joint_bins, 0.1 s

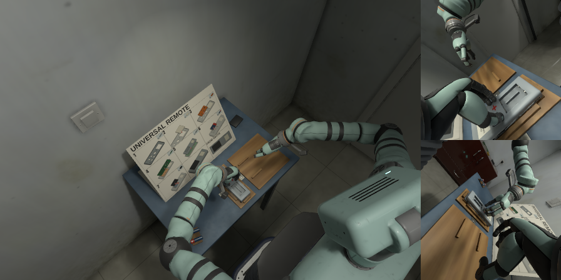R joints 19 62 -30 117 82 -51 -23, 430 -217 87, 31 2 -95, 32 94 12, 31, tips 13 10 91, 13 69 92, 5 37 62. L joints 68 27 -76 80 106 -54 -19, 442 -53 51, -7 0 -100, 0 100 0, 25, tips 13 -20 105, 18 -56 105, 3 -59 105. Torso joints 271. Base. Camera 165 281 1126, 39 -32 -86, -68 -73 -3

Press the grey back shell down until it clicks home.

128 128 128 128 128 128 128 97 128 128 128 128 128 128 128 128 128 127 129 127 132 119 133 130 76 128 128 128 128 128 128 128 128 128 128 128 128 128
